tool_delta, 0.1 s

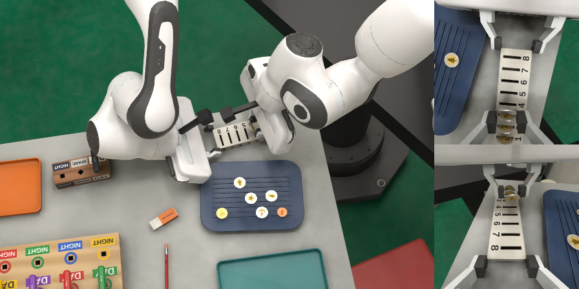R -72 1443 687, 82 53 22, 26 0 -97, 49. L 29 1410 707, -30 95 -11, -34 0 94, 25. Camera 1465, -4 90 42, 100 4 0

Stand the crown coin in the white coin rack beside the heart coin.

R499500501500500500492 L497502508497505508495
